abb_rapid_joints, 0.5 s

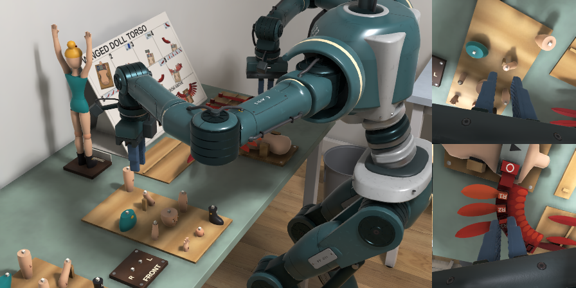R joints 88 37 -95 130 85 -86 -25, 310 -99 105, 0 0 -100, 87 49 0, 11. L joints 91 80 -91 109 -90 90 -138, 396 399 139, 0 0 -100, 21 -98 0, 22. Torso joints 310. Base. Camera -351 1396 909, 41 -76 -50, -88 -48 1
T_ROB_R: MoveAbsJ [87.9,37.1,-95.1,130.5,84.6,-86.0,-25.4], vmax, fine, tool0;
T_ROB_R: g_MoveTo 11.1;
T_ROB_L: MoveAbsJ [90.9,79.8,-90.7,109.4,-89.7,89.9,-138.1], vmax, fine, tool0;
T_ROB_L: g_MoveTo 21.8;
Set_torso [310.3];
Set_base [0.0,0.0,0.0];

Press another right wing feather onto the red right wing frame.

T_ROB_R: MoveAbsJ [86.8,38.4,-95.1,129.8,84.8,-84.7,-27.8], vmax, fine, tool0;
T_ROB_R: g_MoveTo 5.1;
